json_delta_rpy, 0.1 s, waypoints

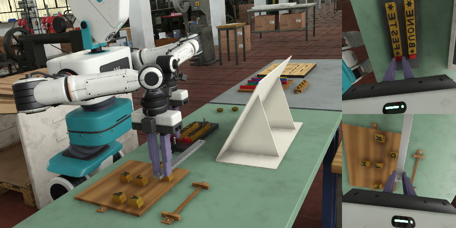R 488 -370 65, 0 0 -100, 99 -13 0, 23. L 373 -35 32, 0 0 -100, 99 -13 0, 21. Camera 908 -1158 496, -41 86 -30, 91 40 -10

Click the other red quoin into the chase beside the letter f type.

{"right": {"position": {"x": -0.4, "y": 0.1, "z": 0.0}, "rotation": {"roll": 0.1, "pitch": -0.2, "yaw": 0.1}, "grip": 0.11}, "left": {"position": {"x": -0.5, "y": -0.1, "z": -11.9}, "rotation": {"roll": 0.0, "pitch": 0.1, "yaw": 0.2}, "grip": 0.09}}
